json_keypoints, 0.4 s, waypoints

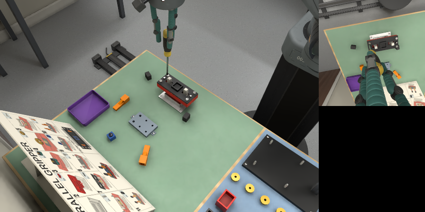R 364 -367 239, 0 -1 -100, -54 84 -1, 34. Base. Camera 840 80 809, -40 -41 -82, -69 73 -3
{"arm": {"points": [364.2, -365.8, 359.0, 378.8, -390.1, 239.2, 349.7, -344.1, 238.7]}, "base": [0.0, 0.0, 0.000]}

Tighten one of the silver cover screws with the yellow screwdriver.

{"arm": {"points": [362.5, -371.7, 368.4, 381.7, -381.0, 248.5, 344.0, -362.2, 248.4]}}
